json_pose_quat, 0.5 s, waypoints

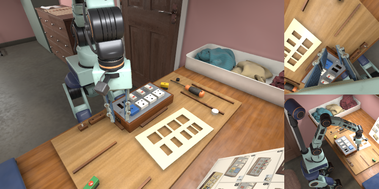R 457 -78 910, -1 1 -100, -49 -87 0, 33. Base. Camera 802 -225 1278, -65 45 -61, 58 82 -1
{"arm": {"position": [0.457, -0.078, 0.910], "rotation": [0.003, -0.967, 0.253, 0.005], "gripper": 0.033}, "base": [0.000, 0.000, 0.000]}

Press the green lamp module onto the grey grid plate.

{"arm": {"position": [0.558, -0.221, 0.895], "rotation": [0.000, -0.863, 0.504, 0.001]}}
